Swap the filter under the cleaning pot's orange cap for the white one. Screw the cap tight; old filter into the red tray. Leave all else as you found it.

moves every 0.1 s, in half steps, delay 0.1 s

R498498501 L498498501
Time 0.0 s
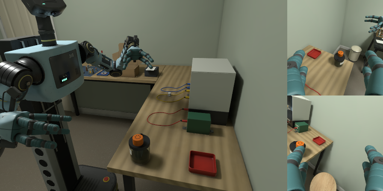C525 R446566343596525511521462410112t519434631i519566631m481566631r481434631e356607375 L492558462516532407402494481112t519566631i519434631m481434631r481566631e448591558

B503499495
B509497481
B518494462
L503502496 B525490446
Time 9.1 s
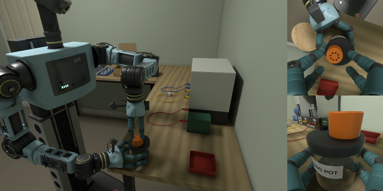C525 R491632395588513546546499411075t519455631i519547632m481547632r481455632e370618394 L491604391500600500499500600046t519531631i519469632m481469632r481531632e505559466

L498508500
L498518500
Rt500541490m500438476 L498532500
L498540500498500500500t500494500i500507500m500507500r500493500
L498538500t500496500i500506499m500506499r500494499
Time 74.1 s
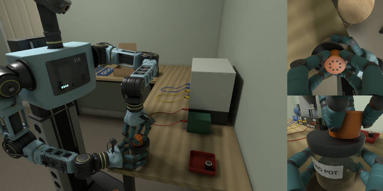C525 R491632395588513546546499411075t519455631i519547631m481547631r481455631e370618395 L491613391500600500416500446016t520516629i519483630m481484630r481516630e505557466

Ri503439478m503440478r503557478 L500500502500626500500t498470482i500545465m500544465r500456465
Ri503439478m503440478r503557478 L500500500500626500500
Ri503439478m503440478r503557478 L500500500500604500500t498469481i500546462m500545463r500454462
Ri503439478m503440478r503557478 L498500500498568500500t496470480i500548458m500544462r500452458
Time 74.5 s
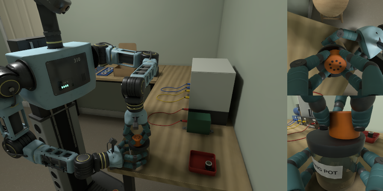C525 R491632394589513544544499410075t519455631i519547631m481547631r481455632e370617396 L491613391500600500401500514014t523514628i519483630m481489628r481515630e506556466

Ri503439477m503439477r503557477 Lt493471481i500547460m500538468r500455462
Rt499543490i503439477m503439477r503557477 Lt492475484i501545466m501532474r501459468
Ri503439477m503439477r503557477 L494498499t491478487i501541471m501528479r501463473
Ri503439477m503440477r503557477 Lt491482490i501537477m501524484r501466479
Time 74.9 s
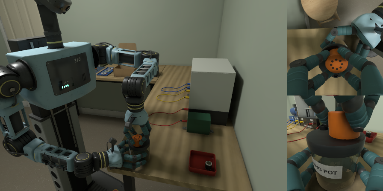C525 R491632394590513542542500409075t518455631i519547631m481547631r481455631e370617397 L491613391501600500405501531013t526512628i519482630m481492628r481514629e506556466

Rt500542491i503439478m503440478r503557478 L494498499500506502500t496489495i501521491m501513493r501481491
Ri503440478m503440478r503557478 L494500499500498502500t500500499i500501500m500501500r500499500
Rt500522499i502466496m502466496r502532495 L494500499500496500500t500502500i500498500m500498500r500502500
Rt499500500i500500499m500500499r500501500 L494500499500496500500t499504500i500497500m500496500r500504500
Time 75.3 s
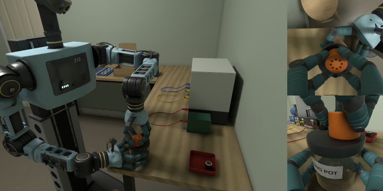C525 R491632395589513543543500410076t519455631i519547631m481547631r481455631e370617397 L491613391500600500404500528017t527513628i519480631m481492628r481516630e506556466

Rt500498500i500502500m500502500r500498500 Lt497511501i500491500m500484501r500511500
Rt500496500i500504500m500504500r500496500 L496500498t494528502i500476500m500467502r500527501
R498500500t500488500i500509501m500509501r500489500 Lt492535500i500471499m500458500r500526501
Rt500483499i500512500m500513500r500485499 Lt495523501i500484500m500464498r500518501
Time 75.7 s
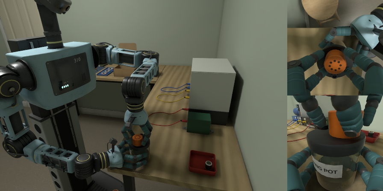C525 R491633395588513545546500411086t518450631i519553631m481552631r481451632e370618395 L491613391500600500404500528059t522537631i519461631m481466631r481535631e506556466

Rt500488500i500508500m500508500r500489500 Lt497507500i500495500m500487500
Rt500496500 Lm500501501
Lt499497501m500507502
Lm500506501
